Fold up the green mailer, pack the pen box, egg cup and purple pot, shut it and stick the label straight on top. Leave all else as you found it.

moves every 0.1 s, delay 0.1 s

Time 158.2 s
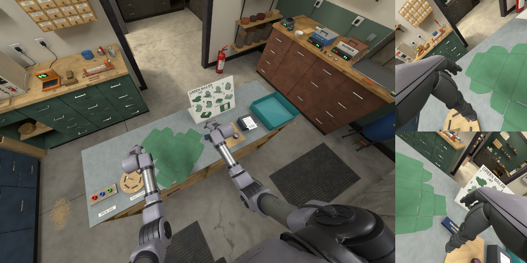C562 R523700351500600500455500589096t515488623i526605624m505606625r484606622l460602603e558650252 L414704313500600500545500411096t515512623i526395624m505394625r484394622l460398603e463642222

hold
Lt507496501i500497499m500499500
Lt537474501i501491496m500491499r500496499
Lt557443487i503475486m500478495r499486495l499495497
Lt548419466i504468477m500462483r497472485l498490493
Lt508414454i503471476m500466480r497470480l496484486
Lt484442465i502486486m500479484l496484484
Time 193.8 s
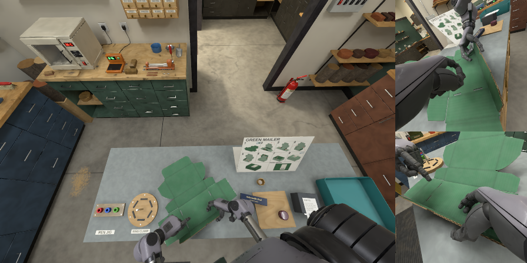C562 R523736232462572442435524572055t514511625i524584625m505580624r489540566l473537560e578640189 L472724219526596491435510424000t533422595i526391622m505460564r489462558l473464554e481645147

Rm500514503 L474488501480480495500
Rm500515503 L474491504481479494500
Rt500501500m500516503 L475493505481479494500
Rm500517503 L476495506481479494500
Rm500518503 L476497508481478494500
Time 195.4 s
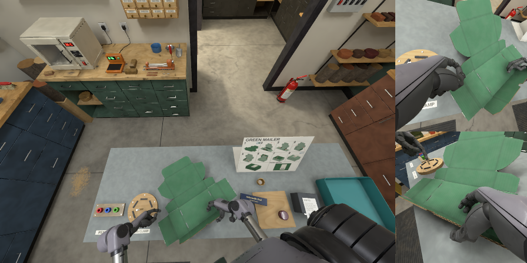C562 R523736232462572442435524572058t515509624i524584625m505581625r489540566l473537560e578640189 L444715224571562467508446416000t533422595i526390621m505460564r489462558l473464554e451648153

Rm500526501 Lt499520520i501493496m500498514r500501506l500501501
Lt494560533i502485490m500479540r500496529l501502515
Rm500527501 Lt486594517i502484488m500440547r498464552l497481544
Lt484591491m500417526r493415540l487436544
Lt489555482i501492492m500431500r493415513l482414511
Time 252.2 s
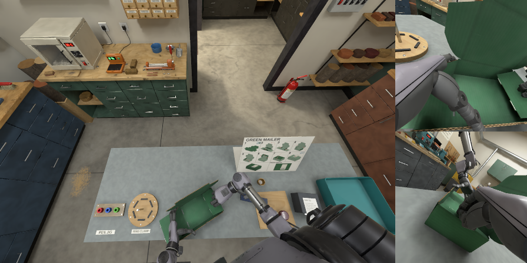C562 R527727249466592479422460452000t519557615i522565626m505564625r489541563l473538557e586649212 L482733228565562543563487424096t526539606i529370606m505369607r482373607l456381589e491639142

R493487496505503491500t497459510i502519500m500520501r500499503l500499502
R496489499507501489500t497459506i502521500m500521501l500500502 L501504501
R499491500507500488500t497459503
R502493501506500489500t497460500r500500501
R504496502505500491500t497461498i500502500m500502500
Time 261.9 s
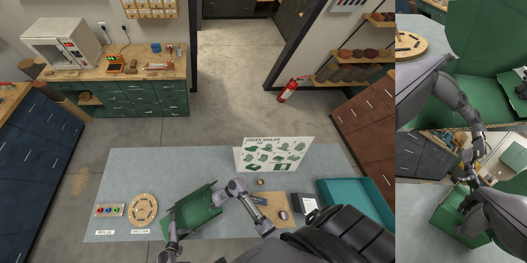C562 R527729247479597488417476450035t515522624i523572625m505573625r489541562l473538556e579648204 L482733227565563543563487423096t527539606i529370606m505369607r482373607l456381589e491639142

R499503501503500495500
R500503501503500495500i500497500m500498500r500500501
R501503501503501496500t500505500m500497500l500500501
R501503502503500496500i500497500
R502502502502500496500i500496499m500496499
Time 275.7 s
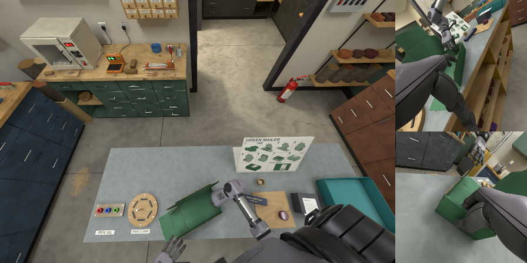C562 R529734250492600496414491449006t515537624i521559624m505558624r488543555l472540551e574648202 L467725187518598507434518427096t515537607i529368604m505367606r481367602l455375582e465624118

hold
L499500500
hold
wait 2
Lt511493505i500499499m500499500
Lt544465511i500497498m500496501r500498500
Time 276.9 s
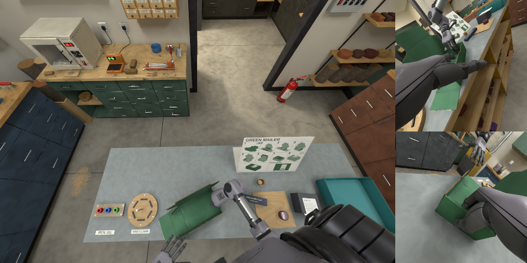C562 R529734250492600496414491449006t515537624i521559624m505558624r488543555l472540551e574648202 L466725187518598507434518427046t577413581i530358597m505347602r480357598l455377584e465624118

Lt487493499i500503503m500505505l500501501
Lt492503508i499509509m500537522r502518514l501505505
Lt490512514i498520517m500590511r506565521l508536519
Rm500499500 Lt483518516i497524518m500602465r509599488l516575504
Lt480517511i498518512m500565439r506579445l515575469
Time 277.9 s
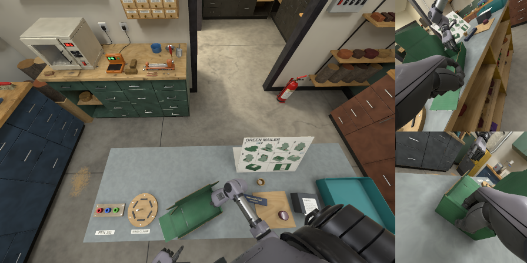C562 R529734250492600496414491449006t515537624i521559624m505558624r488543555l472540551e574648202 L466725187518598507434518427000t533422594i527389621m505460564r489463562l473464557e465624118

Lt499500500 B497478500
Ri500497499m500498499 Lr500500499 B496464500
Ri500495498 B495459500
Ri500495499m500495498 B496465500
Ri500496499 B498479500
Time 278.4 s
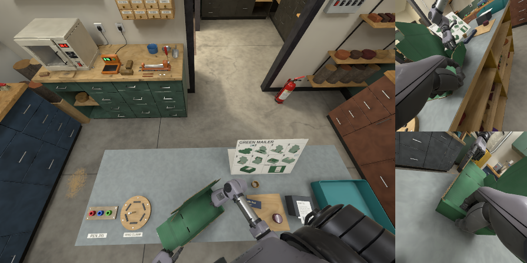C563 R533735250492600495415491449006t515538624i522559624m505559625r488543555l472540551e580648203 L471725187518598508435518426000t532422595i527389621m505460564r489462559l473464555e471625118

hold
Rm500496499
hold
hold
hold
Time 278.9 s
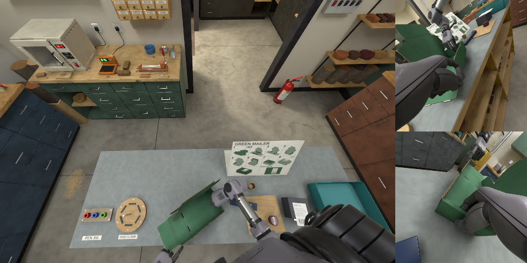C562 R530733247493600495415491447006t515537624i521557624m505558624r488543555l472540551e575647201 L468724183518598508436518425000t532422595i527389621m505460564r489462559l473464555e468623114

hold
R498499498 L502500494500498500500
R496499497 L505500488500496500500
R494499495500498500500 L507500484500495500500
R494499496500497500500 L506500487500496500500
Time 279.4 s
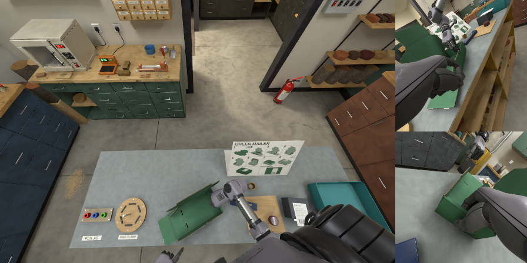C562 R529733246493600495416491447006t515537624i521559625m505557624r488543556l472540551e573647199 L469724180518598508439517423000t532422595i527389621m505460564r489462559l473464555e469620111

R496501498500498500500 L503500492
R500503501 L501500497500499500500
hold
hold
R500502500
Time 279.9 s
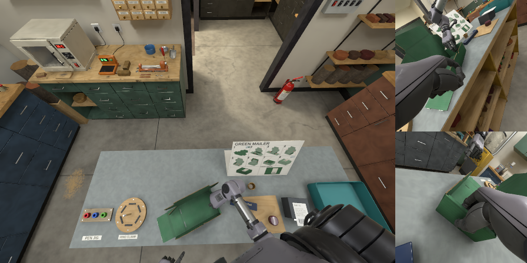C562 R527733245493600495417491445006t516537624i521559625m505557624r488543555l472540551e572647199 L470724177517598509442517421000t532422595i527389621m505460564r489462559l473464555e469618110

hold
hold
hold
R501504500t501517494i499492497m500495497r500499502l500499501 L494505508502505501500
R501505500t503529486i499485494m500488494 L488511515503509502500
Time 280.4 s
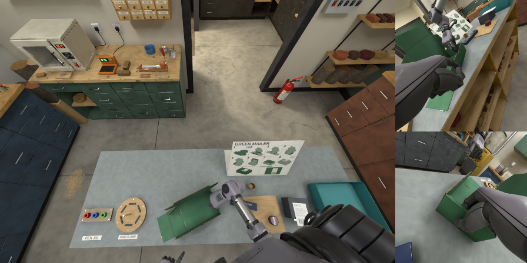C562 R527733245493600496417491445005t516537624i521558624m505557624r488543555l472540551e572647199 L469725178517598509439518423000t532422595i527389621m505460564r489462559l473464555e468620111

Rt504537480i498481492m500485492 L486513517503511501500
R500505500499500500500r500500501 L487513515503511501500
Ri498481491m500485492l500501499 L485513517504511502500
L486512518504510502500
L487509523502508501500
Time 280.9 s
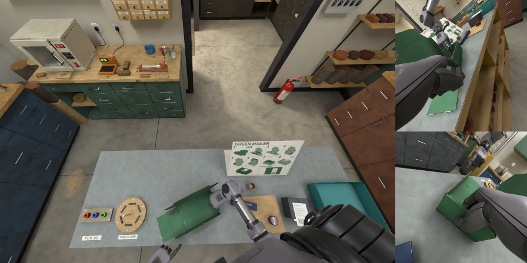C562 R527733245492600496417491444003t516539624i521558624m505556624r488543555l472540551e572647199 L462732188516598513424521438000t532422595i527389621m505460564r489462559l473464555e463632122

L489505529500506500500
L491502535500505500500
L495500539500504500500
L506499537500503500500
L516500533500503500500
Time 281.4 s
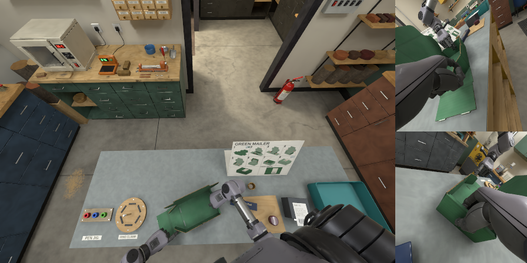C562 R527733245492600496417491445003t516539624i521558624m505556624r488543555l472540551e572647199 L459733206518598512419521446000t532422595i526391621m505460564r489462559l473464555e465643137

L525500524499503500500i500499500
L530500516499503501500
L531500506500503501500
L528500498500503500500
L522500491i500498499
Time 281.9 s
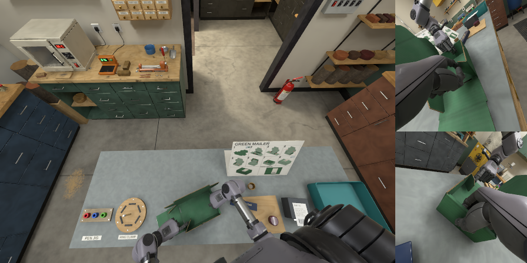C562 R527733245492600496417491445003t516539624i521558624m505556624r488543555l472540551e572647199 L474733213518598510415521451000t532422595i526391622m505460564r489462559l473464555e480645146

L517500489500502500500
L509500492i500498499
L500500498500500499500
L481501504502497497500t501500500i500501500
L464503508504495495500
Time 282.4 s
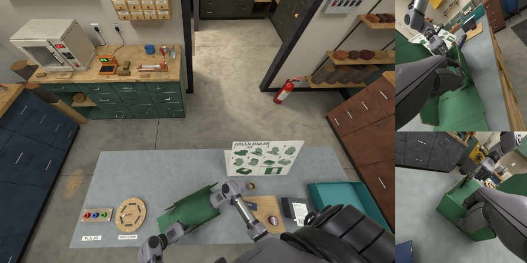C562 R527733246492600496417491444003t515539624i521558624m505556624r488543555l472540551e572647199 L475734211520597512416523451000t532422595i527389621m505460564r489462559l473464555e480645144

L455503508504494494500
L454502506504494493500
L454501499504494494500
L453500493504493495500
L455500491504494495500
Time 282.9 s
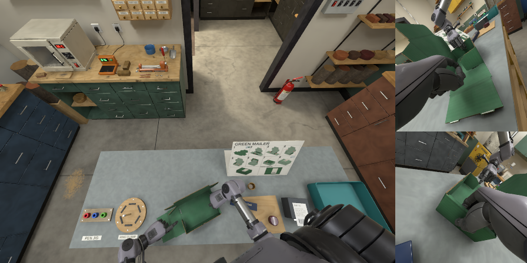C562 R527733246492600496417491444003t516539624i521558624m505556624r488543555l472540551e572647199 L451734212528593522426536444000t533422595i526390621m505460564r489462559l473464555e453645143

L458500491504494495500
L475500495
hold
hold
hold
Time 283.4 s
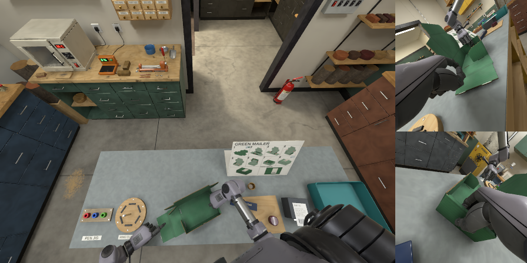C562 R527733246492600496417491444003t516539624i521558624m505556624r488543555l472540551e572647199 L439734210531591527430541441000t533422595i526390621m505460564r489462559l473464555e442643144

hold
hold
L495503514502499498500
L492507529504497496500
L494509537504496495500
L501509533503496496500
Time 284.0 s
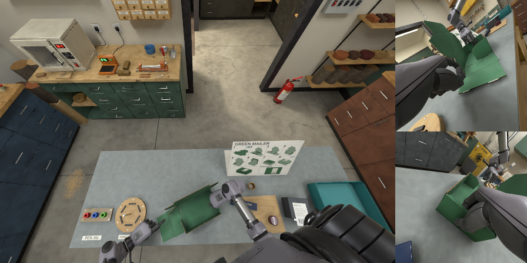C562 R527733246492600496417491444003t516539624i521558624m505556624r488543555l472540551e572647199 L437736219534589531434546441000t533422595i526390621m505460564r489462559l473464555e441647155

L513508525502497497500
L524507515
L522504501
L514501489501499500500
Rt503535481i498480491r500500501 L515500480501497500500
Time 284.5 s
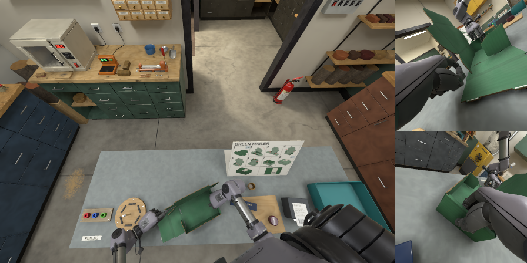C562 R527733246492600496417491444003t516539624i521558624m505556624r488543555l472540551e572647199 L446740227536587535438550440000t533422595i526390621m505460564r489462559l473464555e446649158

L524500479500495500500
L531500484500494500500
L534500492500493500500i500501501
L534500502500492500500
L532500511500492500500i500499500
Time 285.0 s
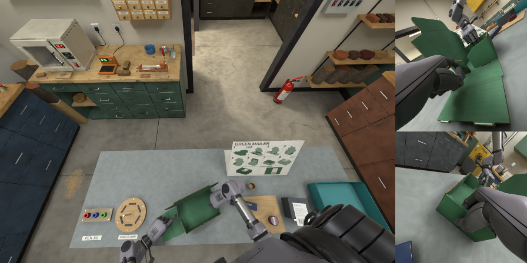C562 R527733246492600496417491444003t515539624i521558624m505556624r488544555l472540551e572647199 L461740220532587538445550433000t533422595i526391622m505460564r489462559l473464555e460647147

L526500517500492500500
L517500520500493500500i500498499
L510499520500493500500i500497499
L505499517500493500500
L502500509
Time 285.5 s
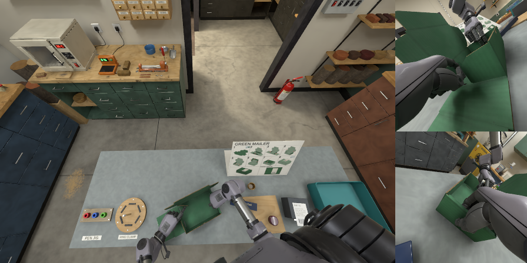C562 R527733246492600496417491444003t515539624i521558624m505556624r488544555l472540551e572647199 L471740230526587543455550426000t533422595i526390622m505460564r489462559l473464555e471648149

L498500499500500501500
L490497480498505502500
L481493462496510504500
L470492458494513505500
L463492465493514506500i500501500
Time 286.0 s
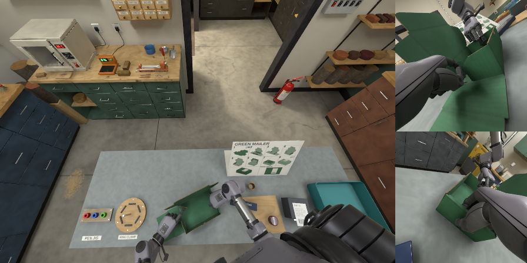C562 R527733246492600496417491444003t515539624i521558624m505556624r488544555l472540551e572647200 L466738220526589537447545428000t533422595i527389621m505460564r489462559l473464555e464645141

L457493473492513507500
L454493477492512507500
L452495480493512507500
L452499480494513506500
L454507479496513505500
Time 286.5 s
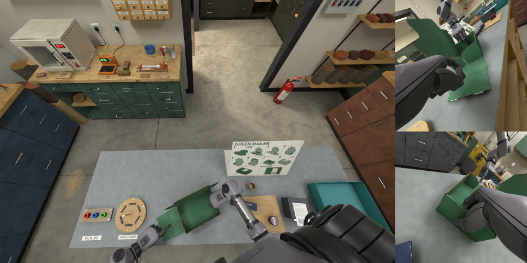C562 R527733246492600496417491444003t515539624i521558624m505556624r488544555l472540551e572647199 L441735205521596518426527439000t533422595i526390621m505460564r489462559l473464555e445640138

L458512481498511503500
L473509488499506501500
Rm500486493 L491502496499502501500
hold
hold
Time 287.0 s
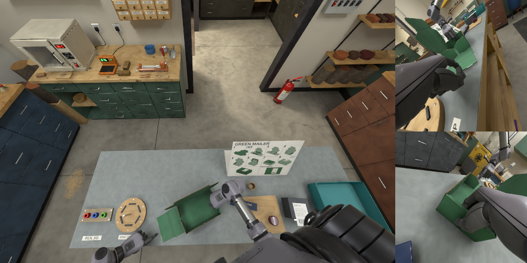C562 R527733246492600496417491444003t515539624i521558624m505556624r488544555l472540551e572647199 L427738198519597512417523448000t533422595i526390621m505460564r489462559l473464555e437641143

R500503499497500505500 L494502498
R501501499494500510500 L489504497500501500500
R501499499493500513500 L492509501501504498500
R500497500494500513500 L499515504502507496500
R501498501496500508500 L505516506503505494500
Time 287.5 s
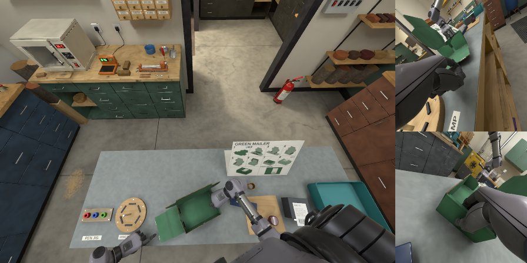C562 R527733245479597488420476446003t515539624i521558624m505556624r488544556l472540551e580648205 L424741198521597513416525452000t533422595i526390621m505460564r489462559l473464555e435643151

R501499501 L507513505503502493500
L508508504503501494500
R500500500500500499500 L510505505503500494500
R498500499502500495500 L509501504
R495500497505500490500 L505496503
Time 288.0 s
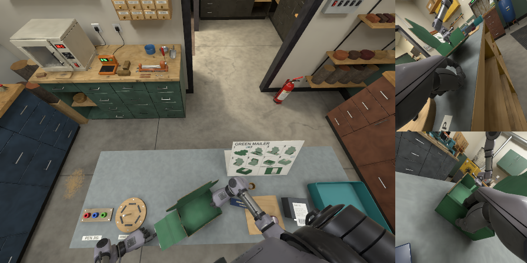C562 R527732245476596487420473446003t514539624i521558624m505557625r488544556l472540551e579648205 L429746201533593518418537457000t533422595i526390621m505460564r489462559l473464555e434646163

R493500496506500488500 L502493500
R494501497505500489500 L502492500
R497504499503500493500t505534482i498480490m500484491 L502492501
R499506500 L502491501
L503489501
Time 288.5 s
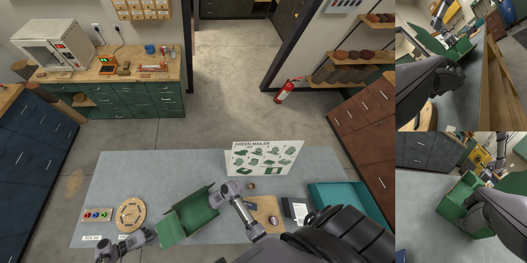C562 R525733244492600495417491445003t514539624i521557624m505556624r488544555l472540551e570647198 L430742202533593517418537457000t533422595i526391621m505460564r489462559l473464555e435645156

L504487502i500499500
R499503500 L506481503499500502500
L509476504499500503500
R499503500t505536481m500486492 L512476505
L514477507i500499499
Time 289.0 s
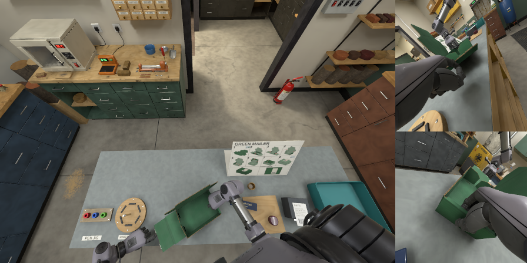C562 R525733244492600495417491445003t514538624i521556624m505555624r488543556l472540551e570647199 L434732203530594516417534456000t533422595i526390622m505460564r489462559l473464555e438641143

L516478508
L519479509500500500500i500498499
L522482510
Rt506537480i499483492m500488494 L523485510
L523486510499500502500i500499500
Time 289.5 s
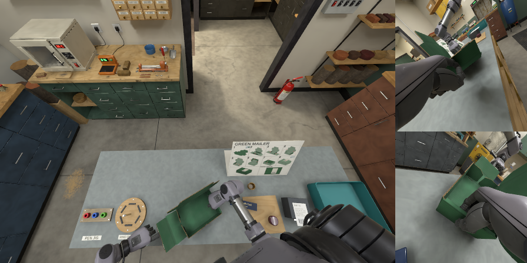C562 R526734244493600495417491445003t514537624i521555623m505555623r488543556l472540551e570647199 L444721208530594516417534456000t533422595i526390621m505460564r489462559l473464555e444639136

L522488510498500503500
L514493507
hold
hold
hold
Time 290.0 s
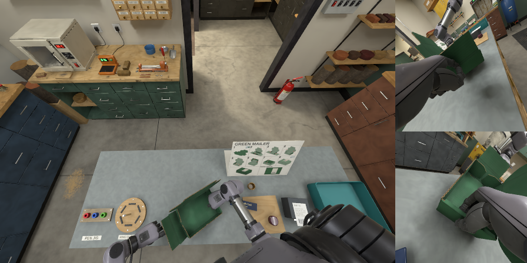C562 R525734244492600495417491445003t514537624i521555623m505555623r488543556l472540551e570647199 L452717212528595514416531456000t533422595i526391622m505460564r489462559l473464555e451640136

Li500499499
Lt499506508i500499500m500501505
Lt497528524i500501501m500501522r500500501
Lt491557530i499505503m500474552r500499504l500500502
Lt487571521i499505503m500441554r500498506l500499503
Lt485561505i500501501m500443533r500498506l500499504
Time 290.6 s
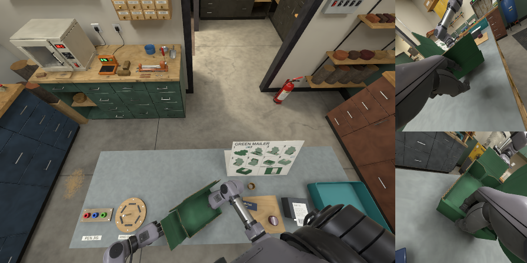C562 R525734244492600495417491445003t514537624i521555623m505555623r488543556l472540551e570647199 L451717212528595515416531456044t525475627i526396625m505436618r489461563l473463556e451640136

Lt490537496m500460508l500499503
Lm500475498
Li500499500m500481497
Rt507538479m500489495 Lm500487497
Lm500493498
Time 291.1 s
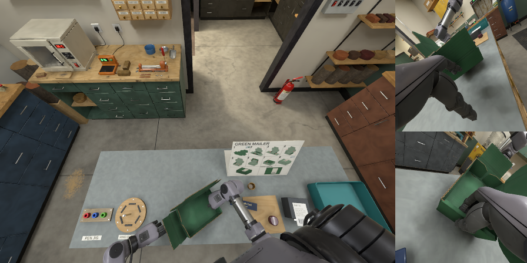C562 R525734244492600495417490445004t514537624i521555623m505555623r488543556l472540551e570647199 L451717212528595515416531456096t515512623i526395625m505388624r489460566l473463559e451640136

Lm500497499
Lm500499499
Lm500501500
Lm500502500
Lm500502500
Lm500502500
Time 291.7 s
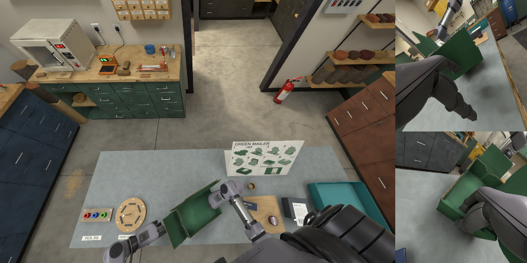C562 R525734244492600495417490445003t515537624i521555623m505555623r488543556l472540551e570647199 L451717212528595515416531456096t515512623i526396625m505391624r489460566l473463559e451640136

hold
Lm500500501
Lm500500501
hold
hold
hold
